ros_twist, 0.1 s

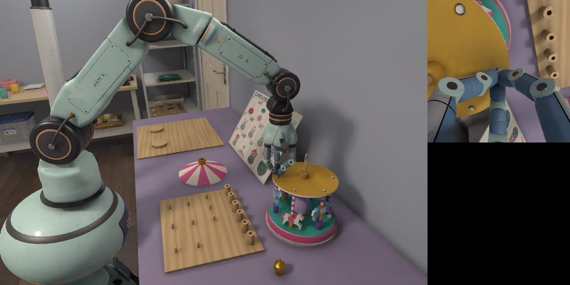R 544 -111 195, 0 0 -100, -64 77 0, 0, tips 0 -9 147, 6 3 146, -7 2 147. Base. Camera 198 -738 616, 22 88 -42, 96 -27 -5

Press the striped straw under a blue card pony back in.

twist: {linear: {x: 0.000, y: 0.000, z: -0.026}, angular: {x: 0.00, y: 0.00, z: 0.00}}
gripper: {position: 0.000}
thumb: {thumb_x: 0.000, thumb_y: 0.000, thumb_z: 0.000}
index: {index_x: 0.000, index_y: 0.000, index_z: 0.000}
middle: {middle_x: 0.000, middle_y: 0.000, middle_z: 0.000}
cmd_vel: {linear: {x: 0.000, y: 0.000}, angular: {z: 0.00}}
